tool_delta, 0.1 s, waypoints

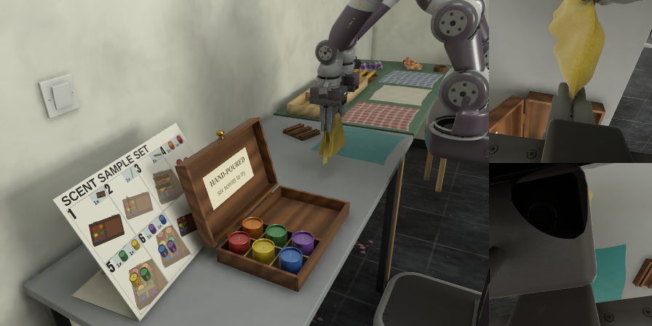R 275 442 1208, 0 100 0, -86 0 51, 3. L 217 454 1115, 0 100 1, 86 1 -52, 7. Base. Camera 650, -3 45 89, 100 6 0

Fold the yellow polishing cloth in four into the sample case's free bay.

R500501500500500500503 L500500500500500500501 B500500500
